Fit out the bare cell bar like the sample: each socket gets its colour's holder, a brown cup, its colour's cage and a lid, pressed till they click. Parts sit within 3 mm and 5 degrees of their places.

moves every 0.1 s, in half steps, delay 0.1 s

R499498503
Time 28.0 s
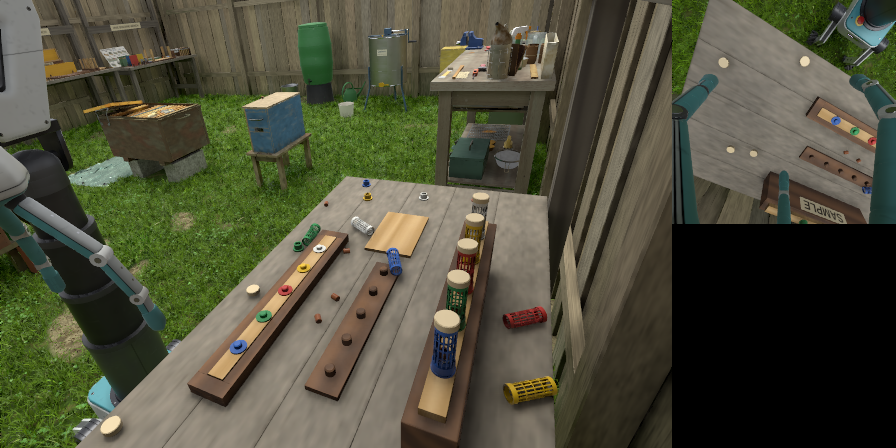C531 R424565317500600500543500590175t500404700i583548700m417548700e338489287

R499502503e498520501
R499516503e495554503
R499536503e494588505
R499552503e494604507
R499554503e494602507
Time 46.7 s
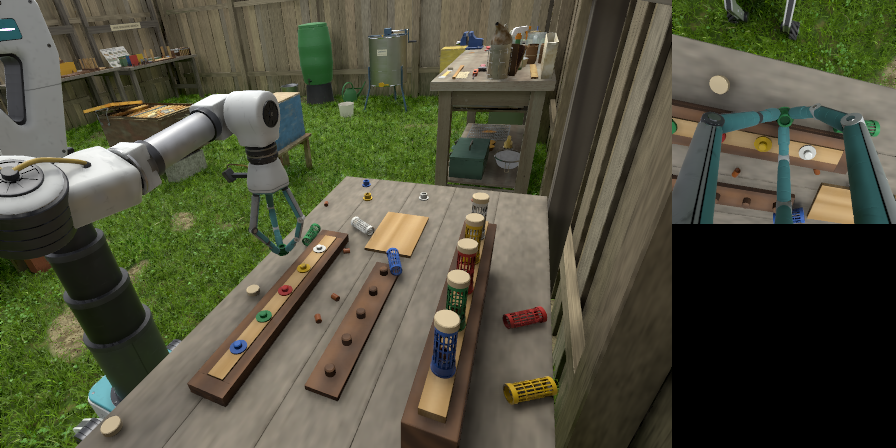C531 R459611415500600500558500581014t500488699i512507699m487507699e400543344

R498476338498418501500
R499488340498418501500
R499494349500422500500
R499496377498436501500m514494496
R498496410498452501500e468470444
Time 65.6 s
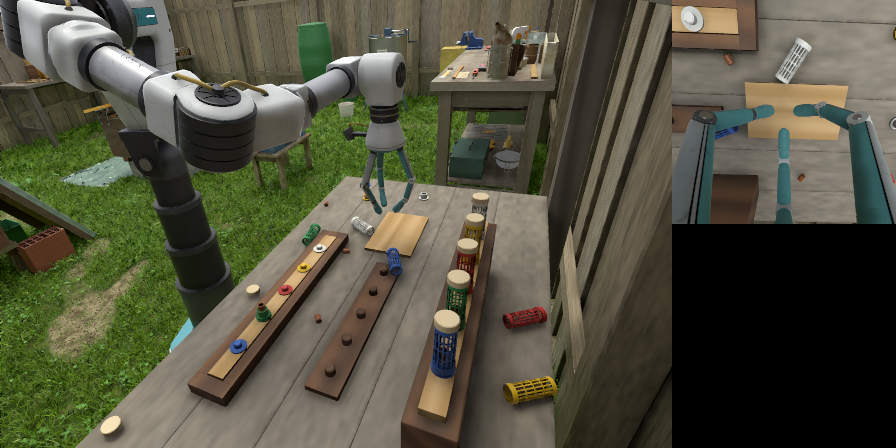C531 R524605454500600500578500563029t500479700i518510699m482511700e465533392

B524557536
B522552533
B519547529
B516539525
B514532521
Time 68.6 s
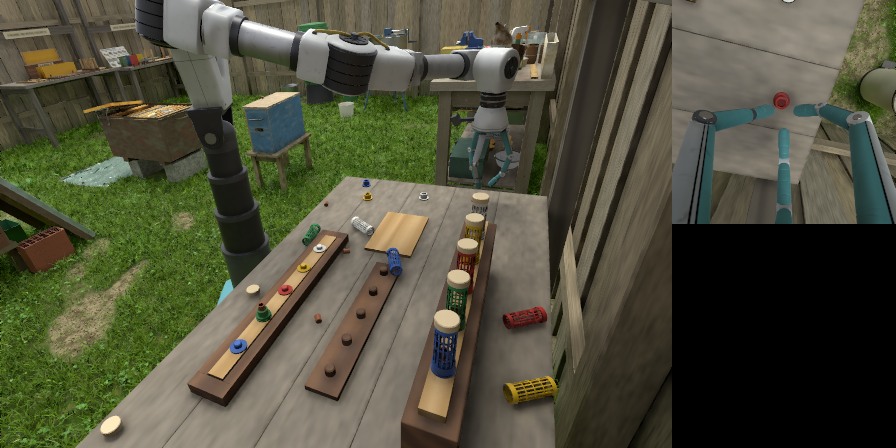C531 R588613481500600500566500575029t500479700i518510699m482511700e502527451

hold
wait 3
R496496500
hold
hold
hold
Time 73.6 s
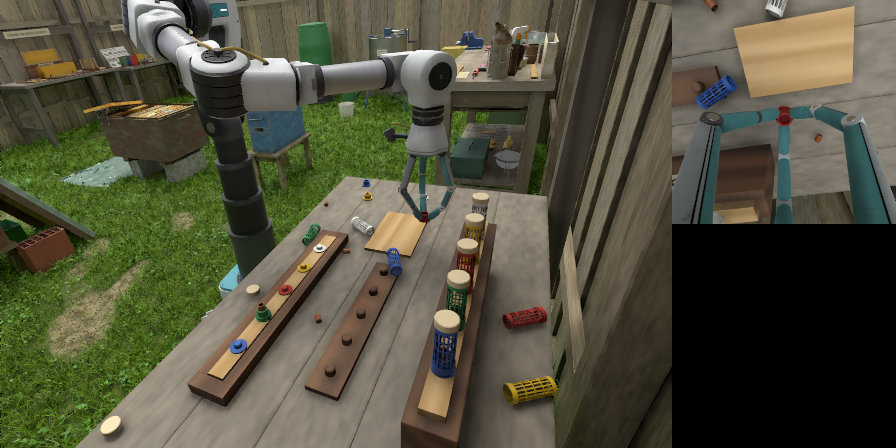C531 R534605429500600500592500540014t500487699i512507699m488507700e439526426

B497519462
B498512476
hold
hold
hold
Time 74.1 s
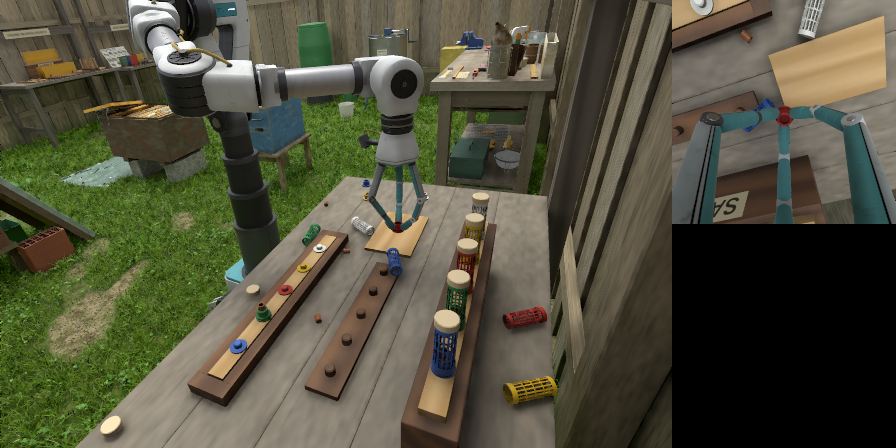C531 R523605423500600500595500531014t500487699i512507699m488507700e431526429

hold
hold
hold
hold
hold
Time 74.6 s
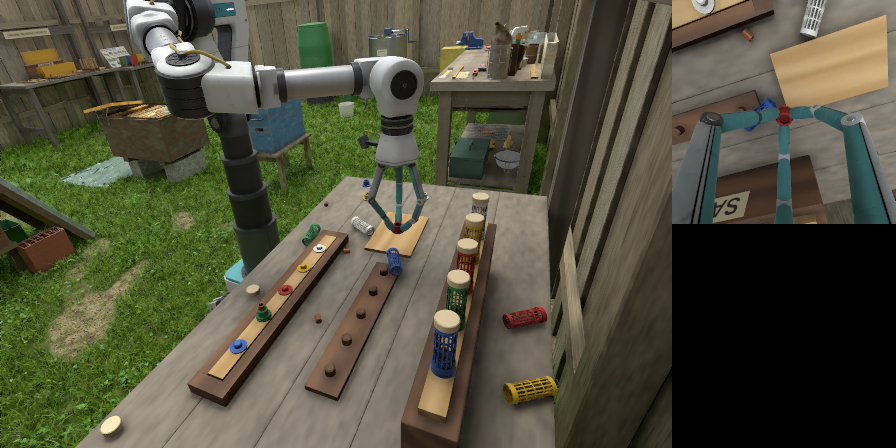C531 R523605423500600500595500531014t500487699i512507699m488507700e431526429

hold
hold
R488498497
R472498487
R439500469
R409502451
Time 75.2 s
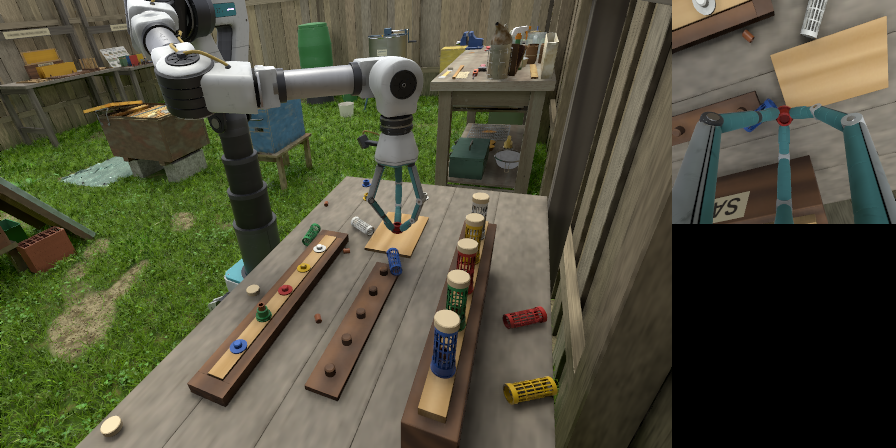C531 R521605422500600500595500531014t500487699i512507699m488507700e428526428

R385504436
R370504428
R364504424
R362504425e376480465
R362504425i488493495e377474471
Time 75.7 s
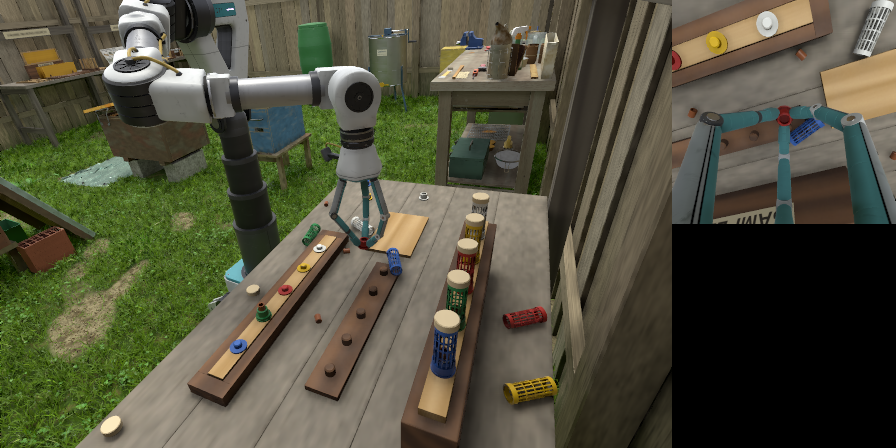C531 R499607409500600500595500531014t500487699i512507699m488507700e404525419

R364504424e382470477
R366504425501500502500
R373504431
R400502445
R427500461
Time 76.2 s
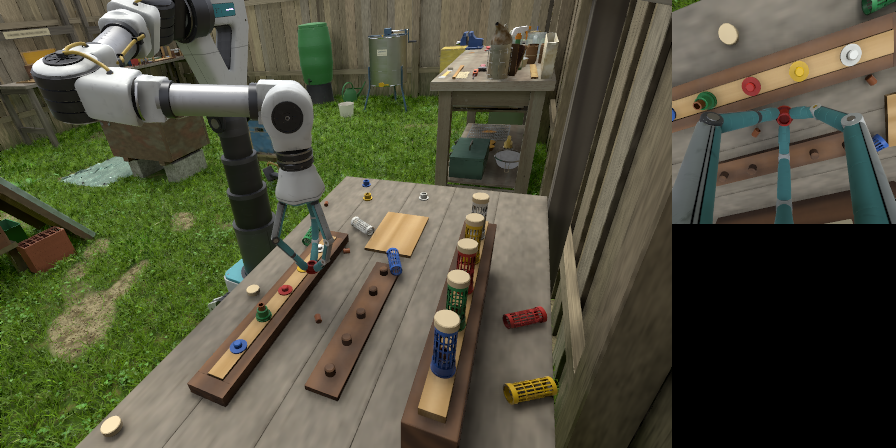C531 R473608394500600500595500531014t500487699i512507699m488507700e383519416

R458498480
hold
hold
hold
hold
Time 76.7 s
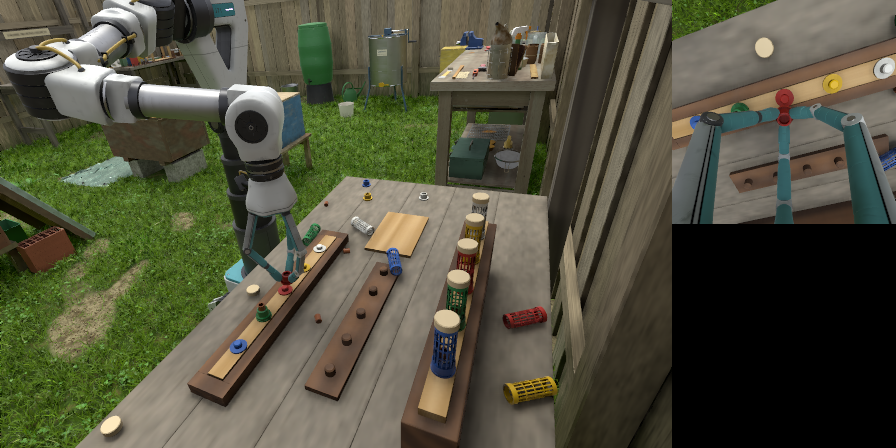C531 R466608391500600500595500531014t500487699i512507699m488507700e379518416

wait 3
R502496504
hold
hold
R494504507
R491512513499500498500
R486522517
R484528518
R488528512
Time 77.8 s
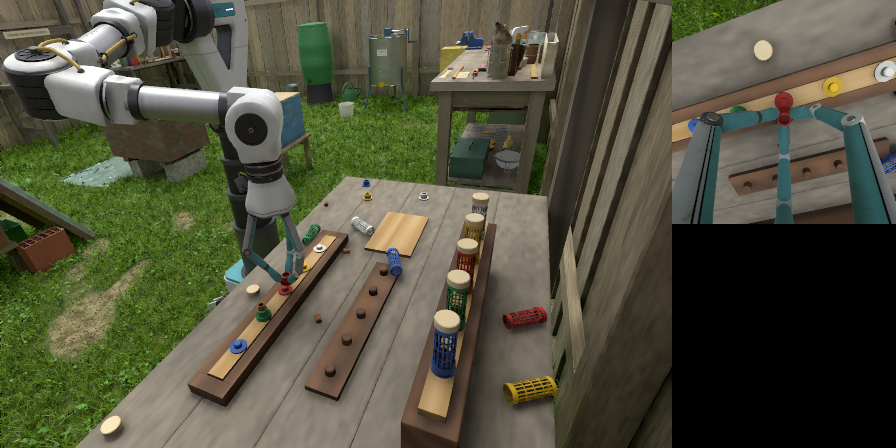C531 R465611392500600500595500531014t500487699i512507699m488507700e377519416

R493524510
R496522506
R498524505
R499528503
R499534503m512492495
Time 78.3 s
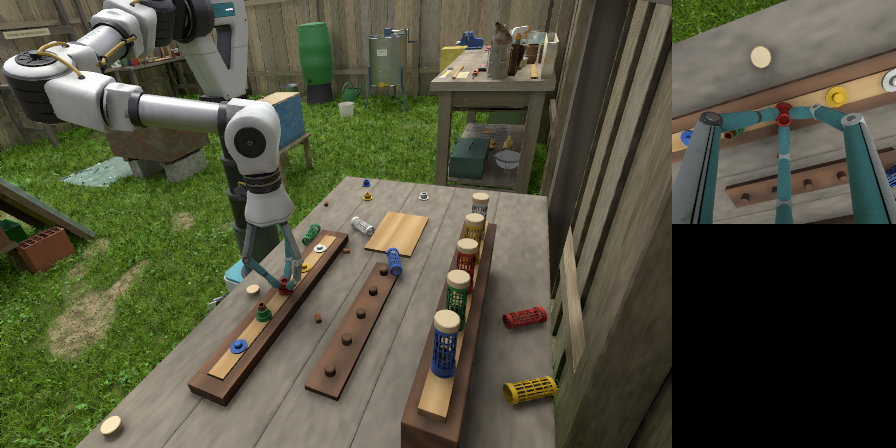C531 R464615393500600500595500531014t500486699i512507698m488507699e377520417

R499536503m511492496
R499532503
R498530501t500511497i489494497m512493496
hold
hold
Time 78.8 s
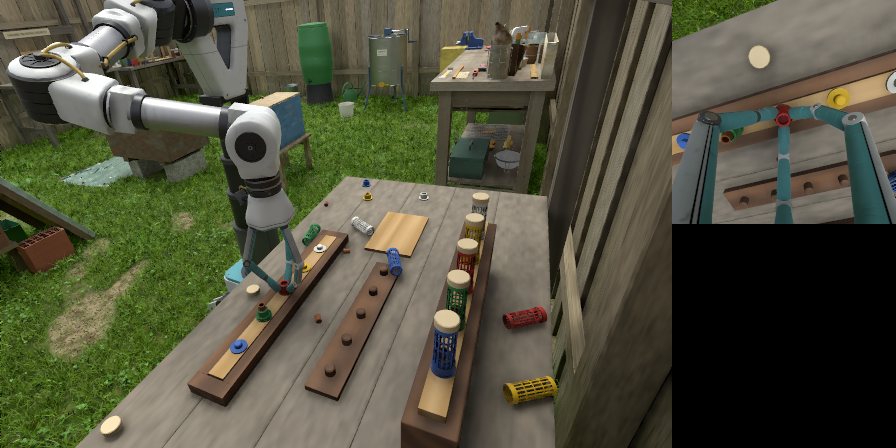C531 R464617393501600499595500531014t500485699i512506697m489506699e378521417

hold
R499514503501500502500t500505499i494497499m506496498
R499500503t500499500i500500501m500500501
R499496503i501500500m499500500
Rt500499500i502501500m498501500
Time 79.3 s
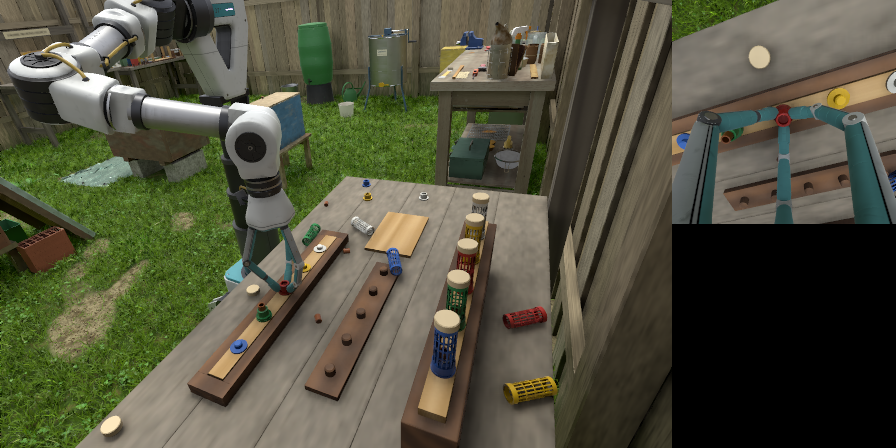C531 R464617393500600500595500531016t500484699i513506698m489507699e378521417

Rt500498500i501501499m497501500
R497494503t500497500i502501500m497502500
R497484503t500497500i502501500
R500474504m497502500
R512458516i501501501
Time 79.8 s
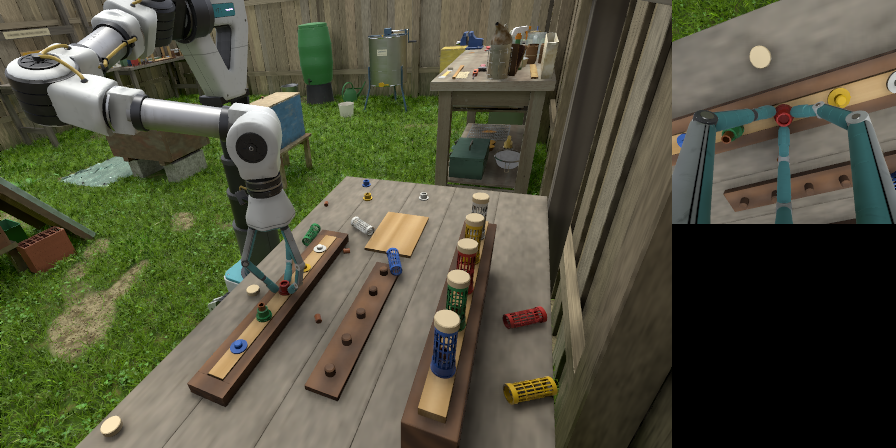C531 R464616393500600500595500531024t500480699i516508698m485509699e377520417

R528450533t500499500i501502501m498501500
R558452564i501502501e536498497
R582464592i501501501m499501501e559508499
R602476616i501501501
R613482626
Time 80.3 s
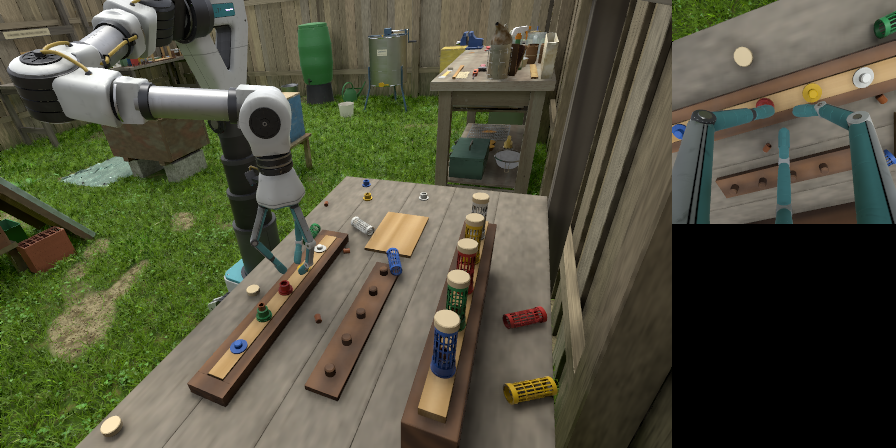C531 R473609402500600500595500531028t500479699i518510699m482511699e384521416

R618484633
R619484634
R621486634
R619488634e623526534
R621492634e627522543
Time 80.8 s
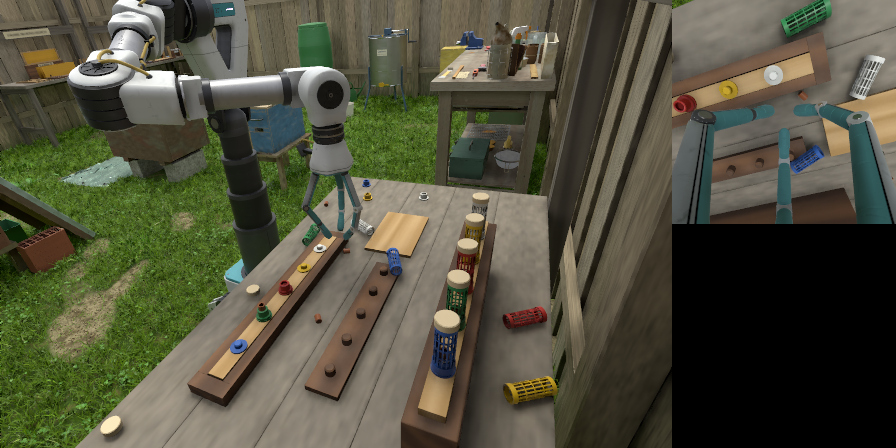C531 R496606427500600500595500531029t500479699i518511700m482511700e407527421

R619496634
R618502633
R618508633
R618514633
R619518634
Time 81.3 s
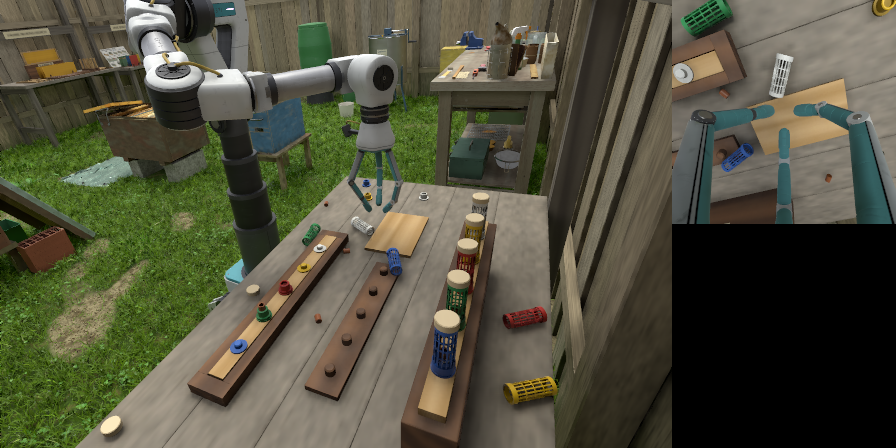C531 R519607452499600500595501531029t500479699i518511700m482511700e433532433

R618520633e623512600
R618520633e621504609
R617518629
R611518625
R590514604
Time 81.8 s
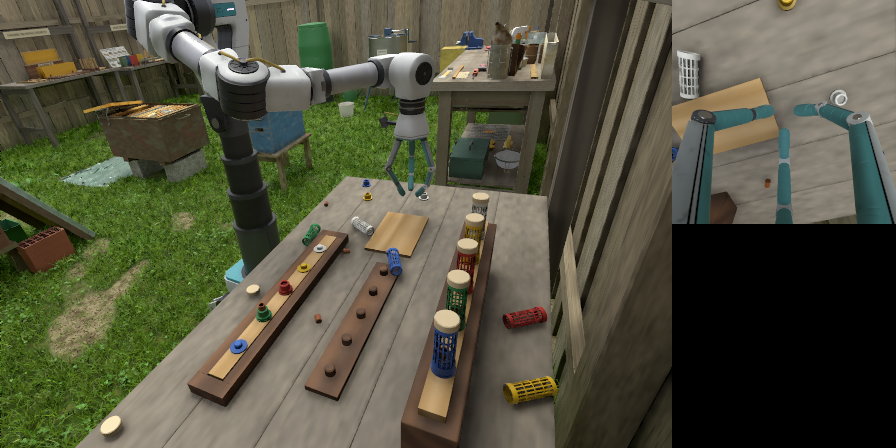C531 R543611477499600500595501531029t500479699i518511700m482511700e457533454

R566510575
R538504544
hold
R504498509
hold
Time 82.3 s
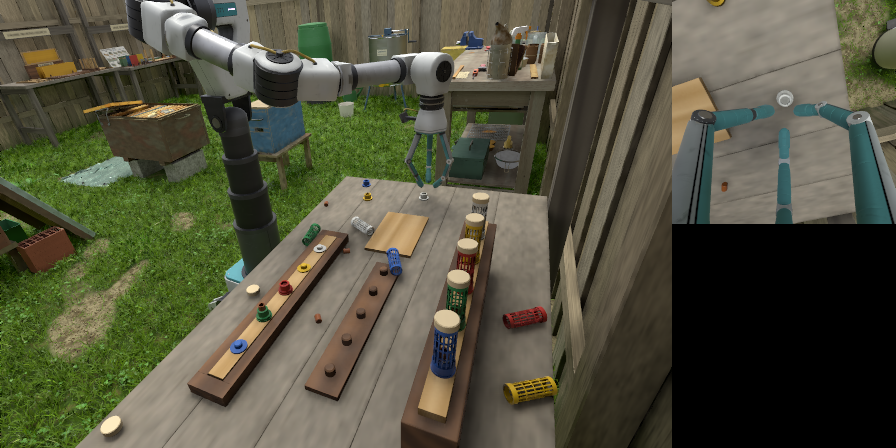C531 R554613489500600499595500531029t500479699i518511700m482511700e465533465

hold
hold
R494512507
R490526511
R484544514
